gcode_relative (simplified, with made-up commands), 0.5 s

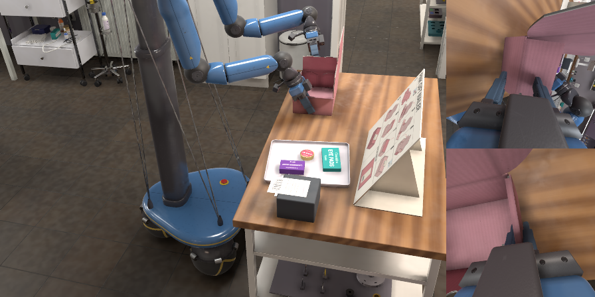R 546 -83 24, 50 -1 -87, -1 -100 0, 13. L 534 172 102, 25 -70 -66, -1 -69 73, 57. Base. Camera 738 -1763 990, -26 79 -56, 96 27 -8

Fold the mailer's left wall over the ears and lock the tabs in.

T1 G91 G1 X0.0 Y0.0 Z0.0 A0.0 B0.0 C0.0 S3.9
T2 G91 G1 X2.3 Y-43.5 Z-27.1 A27.9 B-2.0 C0.6 S32.2
M100 (base) 0.1 0.1 0.1
